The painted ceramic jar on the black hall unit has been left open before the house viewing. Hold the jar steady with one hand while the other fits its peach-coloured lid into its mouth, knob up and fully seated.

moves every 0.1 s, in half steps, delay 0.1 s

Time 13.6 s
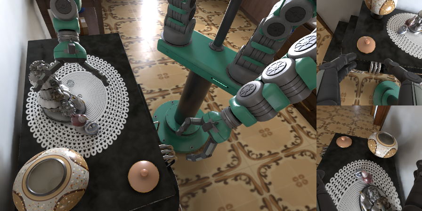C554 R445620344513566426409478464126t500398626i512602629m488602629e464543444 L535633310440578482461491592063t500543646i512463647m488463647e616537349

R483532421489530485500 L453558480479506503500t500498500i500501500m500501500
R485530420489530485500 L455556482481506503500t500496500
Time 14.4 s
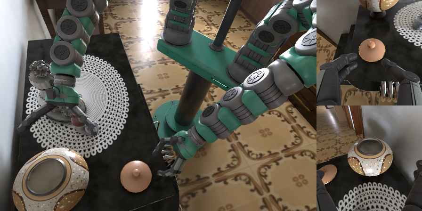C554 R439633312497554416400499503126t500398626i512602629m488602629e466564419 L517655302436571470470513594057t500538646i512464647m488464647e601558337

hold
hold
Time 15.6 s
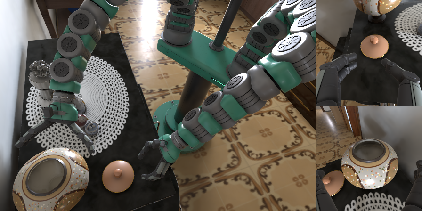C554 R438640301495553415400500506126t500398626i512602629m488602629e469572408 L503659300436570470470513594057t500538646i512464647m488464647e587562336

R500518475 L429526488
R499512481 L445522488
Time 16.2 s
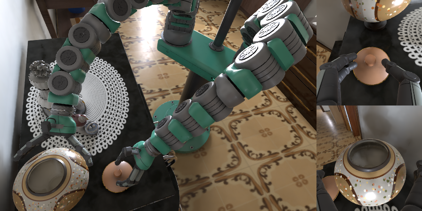C554 R438644294495553415400500507126t500398626i512602629m488602629e472577400 L484665296436570469470513594057t500538646i512464647m488464647e570571336

hold
hold
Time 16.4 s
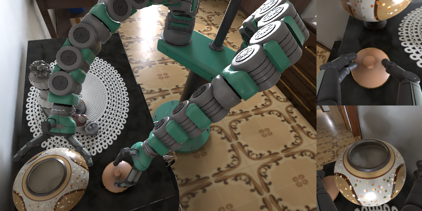C554 R438644294494553415400500507126t500398626i512602629m488602629e472577400 L483667296436570469470513594057t500538646i512464647m488464647e568573336

hold
Lt500497500i500503500m500503500
Lt500495500i500505500m500505500
Lt500495500i500505500m500505500
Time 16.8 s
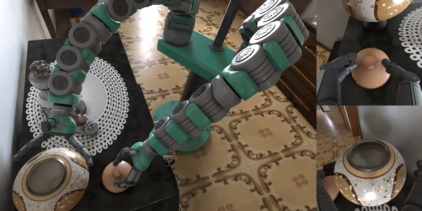C554 R438644294494553415400500507126t500398626i512602629m488602629e472577400 L483666296436570469470513594056t500537646i512464647m488464647e568573336

Lt500495500i500505500m500505500
Lt500495500i500505500m500505500
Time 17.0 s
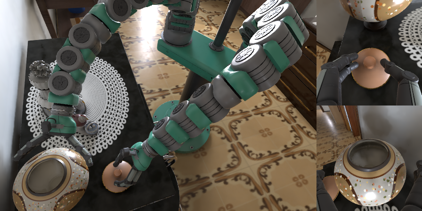C554 R438644294494553415400500507126t500398626i512602629m488602629e472577400 L483666296436570469470514594049t500534646i512467647m488467647e568573336

Lt500495500i500506500m500506500
Lt500494500i500506500m500506500
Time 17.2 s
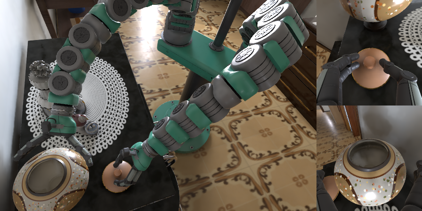C554 R438644294494553415400500507126t500398626i512602629m488602629e472577400 L483666296436570469470514594044t500531646i512470647m488470647e568573336

Lt500494500i500506500m500506500
Lt500494500i500506500m500506500
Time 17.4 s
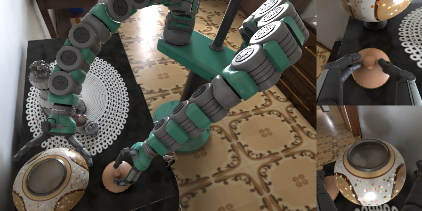C554 R438644294494553415400500507126t500398626i512602629m488602629e472577400 L483666296436570469470514594038t500528646i512474647m488474647e568573336

Lt500494500i500506500m500506500
Lt500494500i500506500m500506500
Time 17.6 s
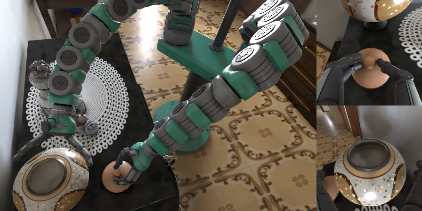C554 R438644294494553415400500507126t500398626i512602629m488602629e472577400 L483666296436570469470514594031t500524646i512477647m488477647e568573336

Lt500500499i500506500m500506500
Lt500502500i500506500m500506500
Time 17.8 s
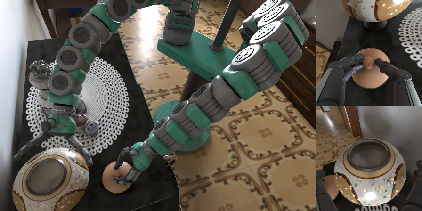C554 R438644294494553415400500507126t500398626i512602629m488602629e472577400 L483666296436570469470514594024t500521646i512480647m488480647e568573336

Li500506500m500507500
Li500503500m500507500
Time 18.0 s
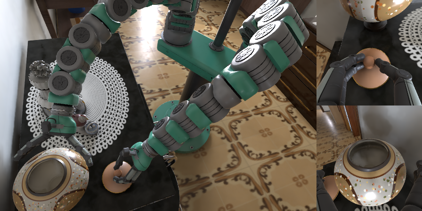C554 R438644294494553415400500507126t500398626i512602629m488602629e472577400 L483666296436570469469514594024t500523646i512483647m488482647e568572336

Li500500499m500507499
Li500500499m500508498
Lm500509498
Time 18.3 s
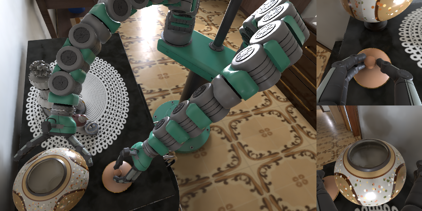C554 R438644294494553415400500507126t500398626i512602629m488602629e472577400 L483666296436570469469514594023t500525646i512484647m488484648e568572336

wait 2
Lm500509498
hold
Lm500509498
Lm500510498
Lt500496499i500501500m500507498
Lt500490497i500505498m500510496
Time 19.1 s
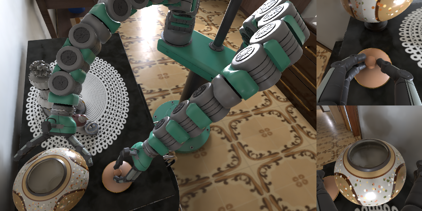C554 R438644294494553415400500507126t500398626i512602629m488602629e472577400 L484666296436570469469514594023t500525646i512485647m488486649e568572336

Lt500485495i500509497m500514494
Lt500484494i500509496m500515493
Lt500485495i500508497m500516494
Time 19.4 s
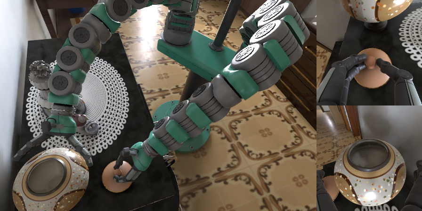C554 R437644294494553415400500507126t500398626i512602629m488602629e472577400 L483666296436570469469514594021t500524646i512487646m488486648e568572336

Lm500515494
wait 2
Rt500506505i500494504m500494504 L501490502
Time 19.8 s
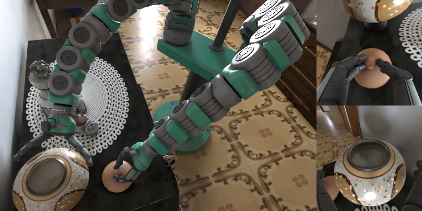C554 R437644294494553415400500507126t500398626i512602629m488602629e472577400 L483666296436570468469514594020t500524646i512487646m488487648e568572336

Rt500511510i500488508m500488508 L503474503
Rt500512510i500487508m500487508 L503450503t500488496i500507498m500512496
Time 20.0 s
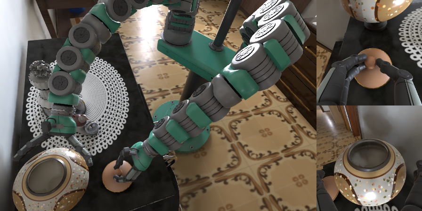C554 R438644294494553415400500507126t500399626i512601629m488601629e472577400 L484665296436570469470514594019t500523646i512487646m488488648e568571336

Rt500512510i500488508m500488508 L506430501t500490497i500506498m500510496
Rt500513509i500490506m500490506 L504414501t500489497i500507498m500511496
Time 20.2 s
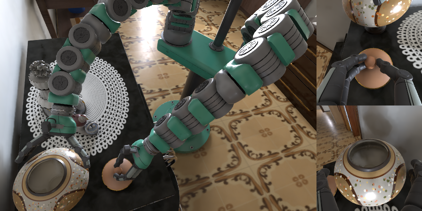C554 R438644294495553415400500507126t500407633i512592635m488592635e472577400 L484660296436570469469514594019t500523646i512487646m488488648e569567337

Rt500513509i500488508m500488508 L498402500t500487496i500508497m500512495
Rt500511507i500488508m500499500 L488394497t500486495i500509497m500513495
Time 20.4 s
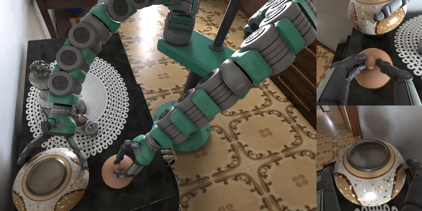C554 R437644294494553415400500507126t500413639i512586639m488588638e472577400 L485651296436570469469514594019t500523646i512486646m488488648e570559340

Rt500502501i500499500m500496502 L481398495
Rt500502500i500501498m500494502 L467404492
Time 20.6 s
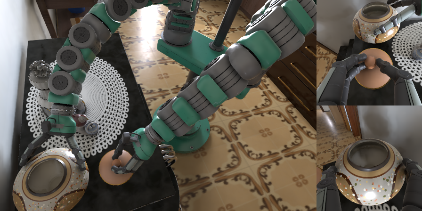C554 R438644294495553415400500507126t500417642i512580644m488587639e472577400 L484639296436570469469514594019t500523646i512486646m488488648e570551343

Rm500493504 L455408489
Rt500507503i500496502m500489506 L440420485
